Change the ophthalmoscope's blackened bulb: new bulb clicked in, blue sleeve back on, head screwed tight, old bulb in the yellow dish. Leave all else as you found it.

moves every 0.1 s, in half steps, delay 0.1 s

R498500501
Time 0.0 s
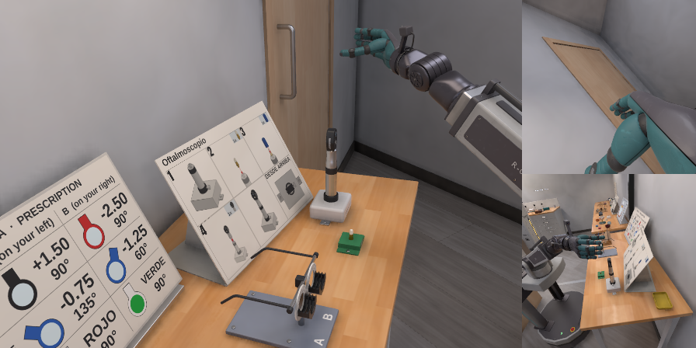C526 R554558547410503544543476587093t515490622i521603619m504605623r487605619l472601598e599579483

hold
Ri501500500r500493502l500498501
Ri502500500m501500500r500464501l501481507
Rm502500500r501442485l504457503
Rm502500500r503440464l509440482
Ri501500500r504463462l509453467
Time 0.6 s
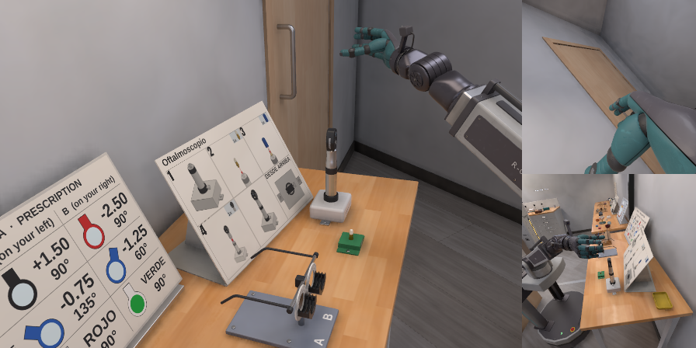C526 R554558547410503544543476587093t515490622i523603619m505605623r487569620l473580605e599579483

Rr503485473
Rr501497492l502495488
Rr500499497l502499498
Rr500500498l501499497 B500496500
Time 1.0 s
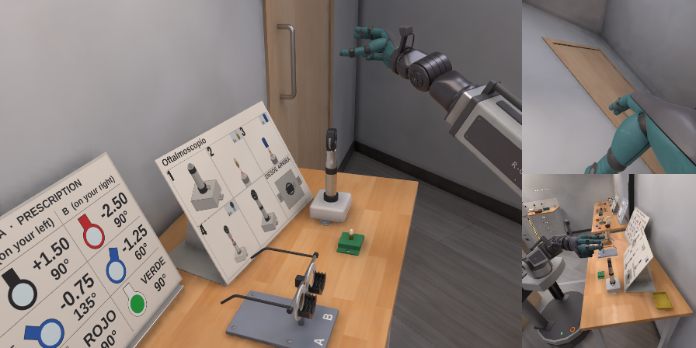C526 R554558547410503544543476587093t515490622i524603619m506605623r491532581l481533574e599579483

Rl501499498 B500486500
R502502506l501500498 B500473500
Rr500500498l501500499 B500460500
B500450500
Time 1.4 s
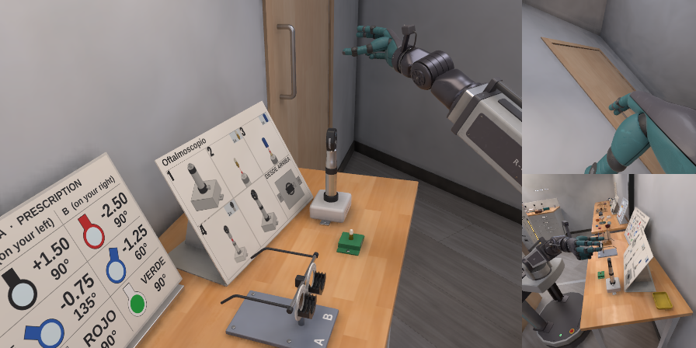C526 R557558552410503544543476587093t515490622i524603619m506605623r491532580l482532572e603579488

B500444500
B500440500
B500438500
B500440501
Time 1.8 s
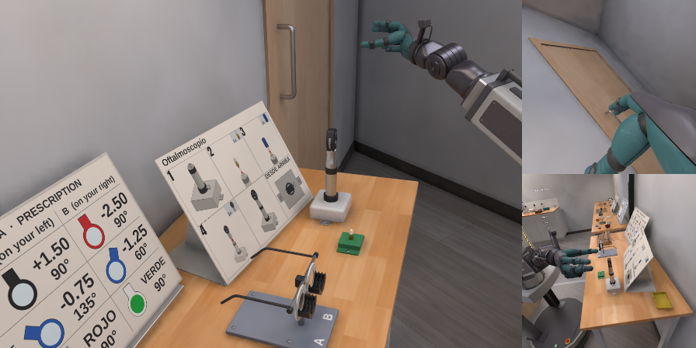C526 R572558571410503544543476587093t515490622i524603619m506605623r491532579l482532571e617579506

B500447501
B500456500
B500467500
B500480500
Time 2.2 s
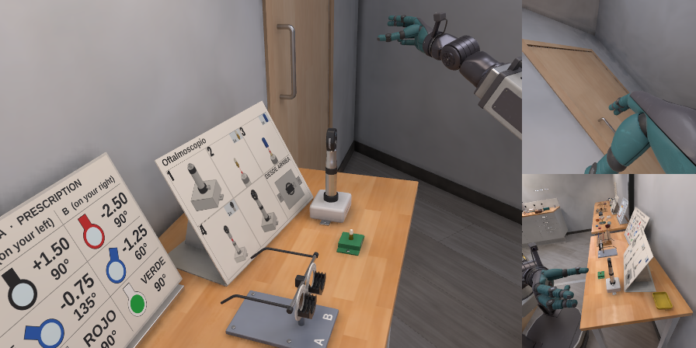C526 R586558589410503544542476587093t515490622i524603619m506605623r491532579l482532571e631579525

hold
hold
hold
hold
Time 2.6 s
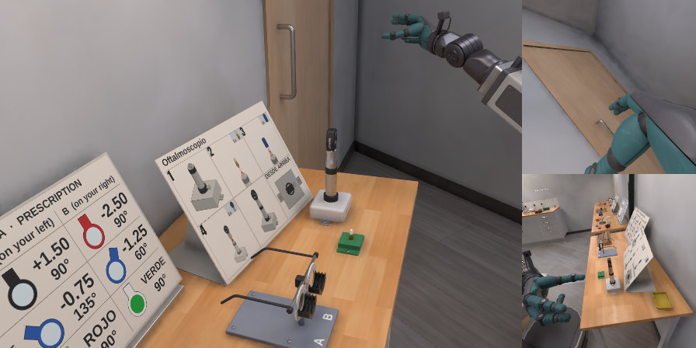C526 R589558593410503544542476587093t515490622i524603619m506605623r491532579l482532571e635579529

R484508487493490490500t500501500m500499500
R466516472487482482500t500505500i500496501m500496500
R458520464486476476500t500508500i500493502m500492500
R458520461488474472500t500510500i500491503m500490500
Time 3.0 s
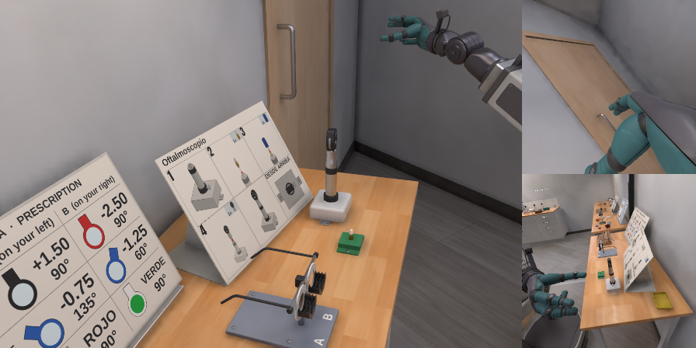C526 R585560590408510538535478591093t515492622i524602619m506604623r491532579l482532571e634577528

R460518460490472472500t500510500m500489500
R460518460490472472500t500511500i500493502m500489500
R460516460490474472500t500511500i500492501m500489500
R460518460492474471500t500509500i500490501m500489500
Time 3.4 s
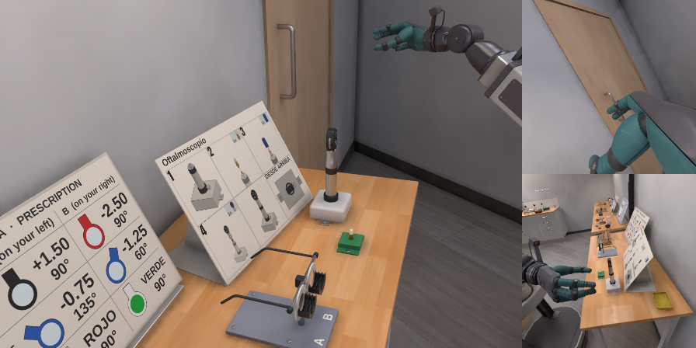C526 R577565580407531519513480597072t515504622i524593622m506590623r491532579l482532571e633571527

R461518459494472470500t500507500i500489500m500495500
R461516459497472471500t500505500i500495500m500495500
R464516459498472470500t500504500i500496500
R464518459499474471500t500498500m500497500l500500499
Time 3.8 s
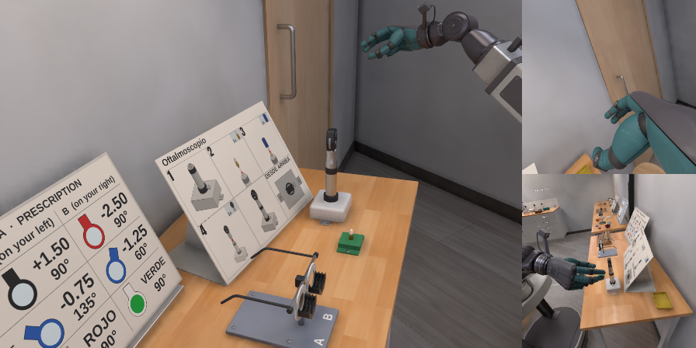C526 R568569570414551500490484598051t515515622i524580623m506581623r491532579l482532571e629565527

R464516459502474472500t501510498i499491499m500491498r500499496l501500497
R464516459502472472500t500499500i500499500m500499500r500500499l501500500
R465516456504472471500t500499500i500501500
R466516458506474474500t499497501m500504501r500500501l500500502
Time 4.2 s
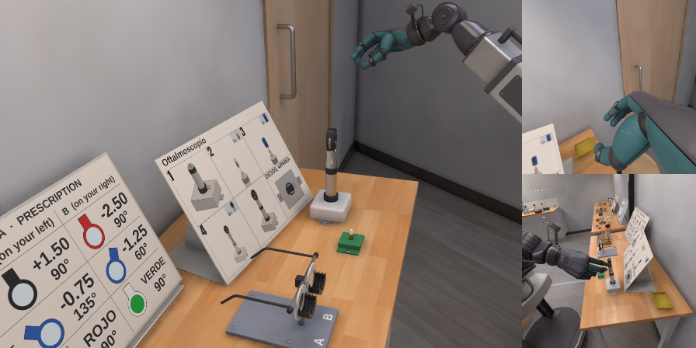C526 R561574560428568485468487594039t516520621i523575623m506574622r491531577l482532569e622560527

R465516456506474474500
R465516456509472474500
R467516457512472475500
R468518454512472475500
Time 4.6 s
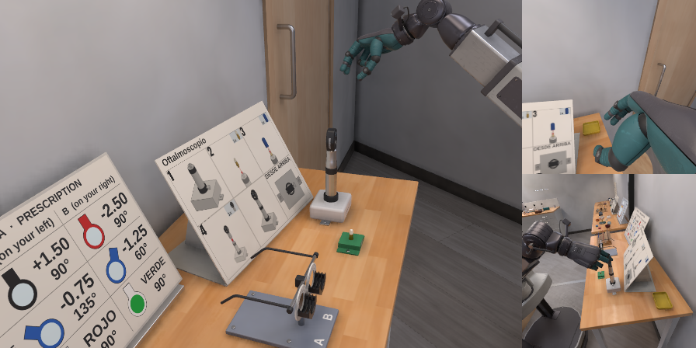C526 R555578550447582477448490585046t515517622i524578623m506578623r491531578l482532571e613556525

R468518454512474475500
R469516456513474476500
R468516454514472478500
R468518454515472480500
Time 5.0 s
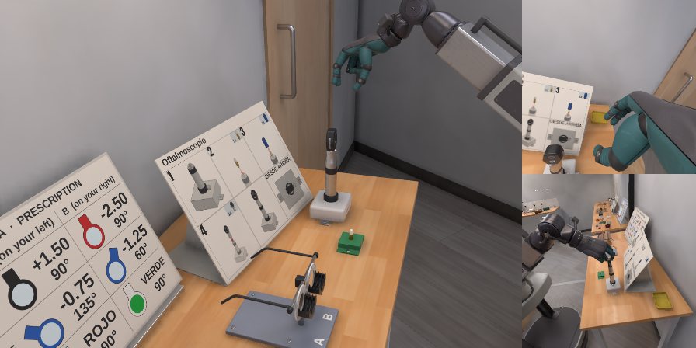C526 R548582538471593478429494570046t515517622i524578623m506578623r491531578l482532571e600553519

R470520453518472480500
R472520453519472482500
R472520453519472482500
R472520453520474483500
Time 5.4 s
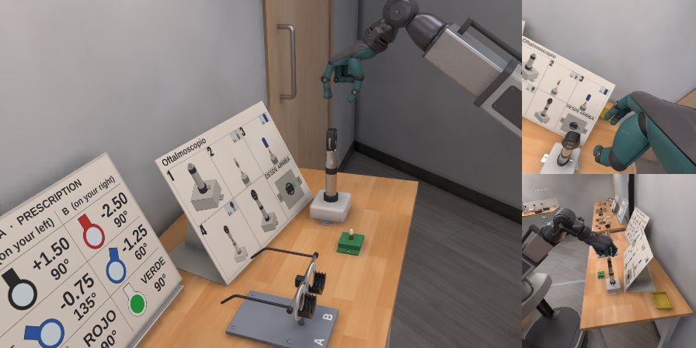C526 R543586529486598486417497555046t515517622i524578623m506578623r491531578l482532571e592553513

R475520457518476487500
R479520463516478489500
R486514480510486493500
R493506497
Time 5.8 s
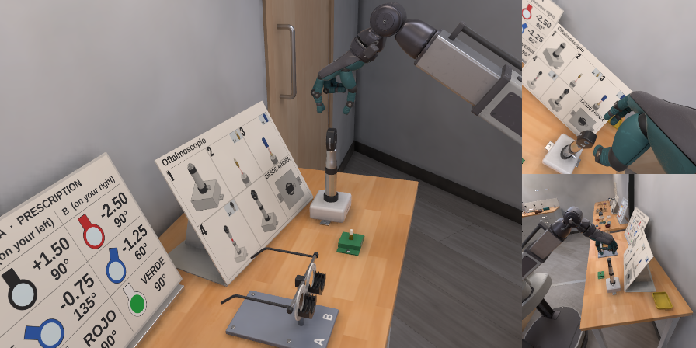C526 R538591519499600499408499539046t515517622i524578623m506578623r491531578l482532571e585555504

R498502504
hold
hold
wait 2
R501500504
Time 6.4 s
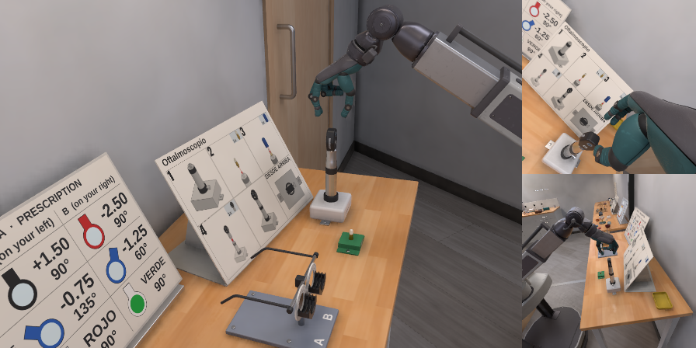C526 R537592519500600500407500537046t515517622i524578623m506578623r491531578l482532571e584555503

R502500506
hold
hold
hold
R500516503t500505500i500497500m500496500
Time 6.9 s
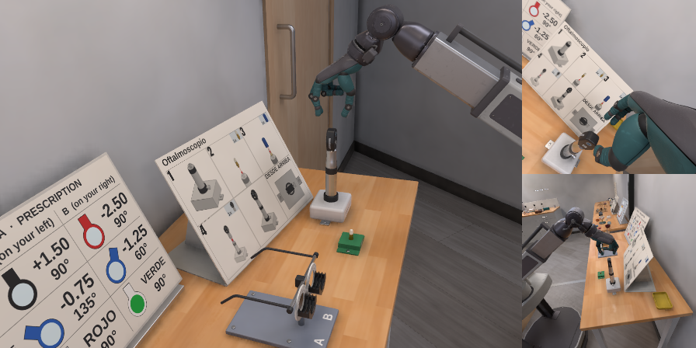C526 R537592519500600500407500537046t515517622i524578623m506578623r491531578l482532571e584555504

R500534503t500509500i500493500m500493500
R501540502t500511500i500490500m500490500
R501540502500498500500t500512500i500489500m500489500
R501540502t500511500i500489500m500489500
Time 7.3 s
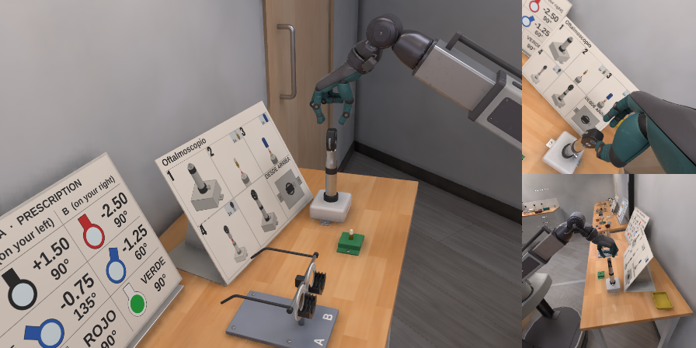C526 R537597519500600500407500537031t515525622i524571623m506571623r491531578l482532571e584560503

R501540502t500504500i500495500m500494500
R500536503t500500499i500495499m500499499
R500534503t501513495i499495499m500493497r500499498l501500499
R501522502t503525489i498489497m500487494r500499496l501499497
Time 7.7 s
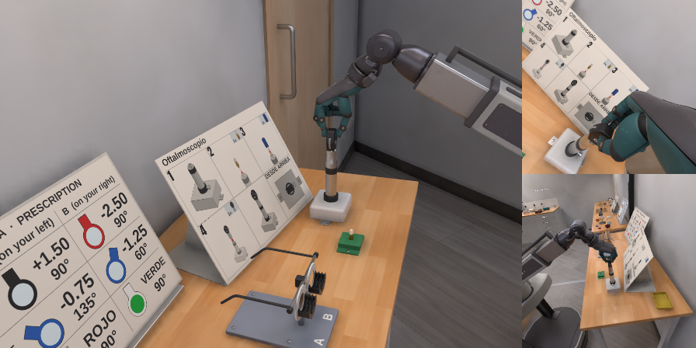C526 R537605519500600500407500536018t515530623i524563623m506563623r491531578l482532571e585567503

Rt505533483i497485495m499483492l502499496
Rt505531485i498484495r500499496l502499496
Ri498484495r500499496l502500496
Rr500499496l501500496
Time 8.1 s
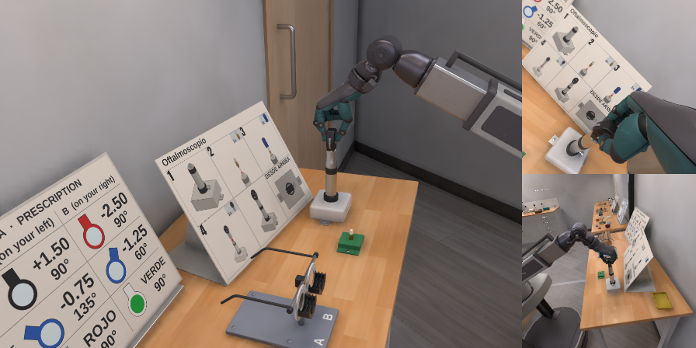C526 R537608519499600500407499536014t515533621i523562623m506562623r492530575l483531566e585569503

Rr500499496l501499496
Rr500499496l501499496
R500506503499496498500r500499496l501500497
R500506503499484498500r500499496
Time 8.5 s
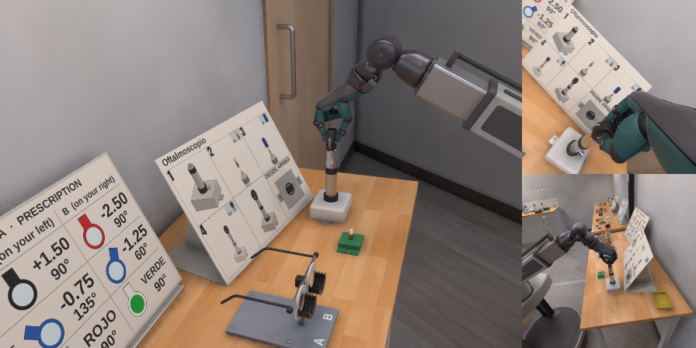C526 R537608519499600500407499536014t515533621i524562623m506562623r492529570l484530561e585569503

R500506503499470498500t504530485r500499496l500501498
R498506501500462500500
R498506501498460501500
R500506500497460500500i498482494m500486493r500500497l500500499
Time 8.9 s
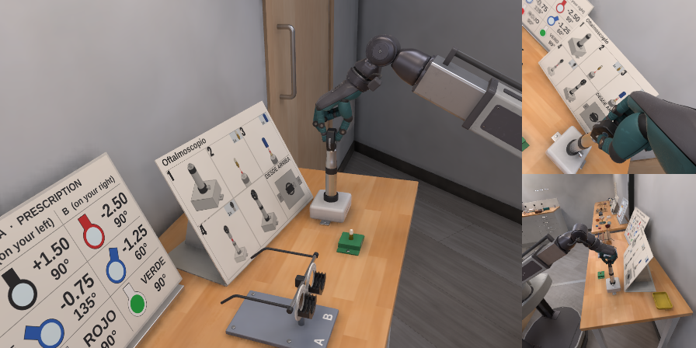C526 R537608519500600501402500518014t518533622i523563623m506560622r492528566l483531558e585569507

R500506500499460498500
R499504498500458500500t497530486i498480494m500488495r500501498
R500504497500458500500
R500506497499458498500t495530486r500501498
